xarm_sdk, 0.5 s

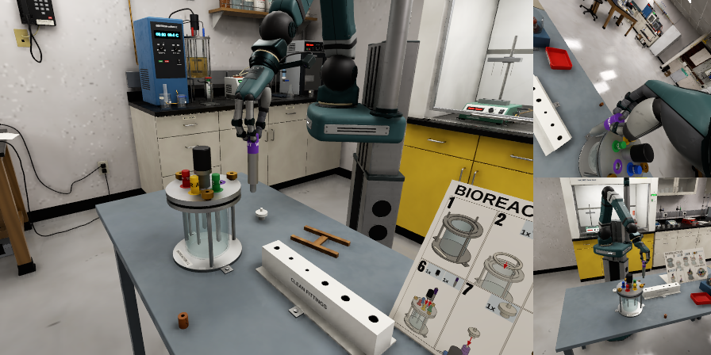R 285 458 332, 0 1 -100, 47 88 1, 15, tips 15 31 124, 24 60 126, 6 62 125. Base. Camera 206 1105 478, 7 -93 -35, -100 -8 1
arm.set_servo_cartesian([285.2, 457.6, 332.1, 179.6, -0.2, 151.8])
arm.set_gripper_position(134)
arm.move_thumb(14.9, 31.2, 124.0)
arm.move_index(24.2, 60.1, 125.5)
arm.move_middle(5.5, 62.4, 124.7)
base.move(0.0, 0.0, 0.0)

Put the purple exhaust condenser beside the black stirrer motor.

arm.set_servo_cartesian([369.1, 388.8, 358.4, 180.1, 0.1, 139.9])
arm.set_gripper_position(5)
arm.move_thumb(17.8, 53.8, 116.2)
arm.move_index(21.6, 47.2, 120.6)
arm.move_middle(5.4, 51.9, 120.0)
